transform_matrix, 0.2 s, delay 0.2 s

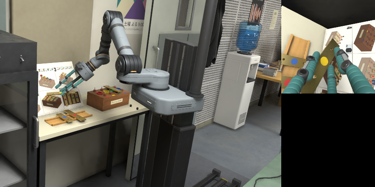R 413 -383 164, 72 -18 -67, 66 -14 74, 41. Base. Camera 944 1162 690, -54 -79 -30, -84 53 12
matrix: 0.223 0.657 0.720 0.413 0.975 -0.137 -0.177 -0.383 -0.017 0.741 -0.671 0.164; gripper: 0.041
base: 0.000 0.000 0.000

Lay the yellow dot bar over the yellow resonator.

matrix: 0.487 0.580 0.653 0.319 0.873 -0.306 -0.380 -0.416 -0.020 0.755 -0.655 0.163; gripper: 0.038
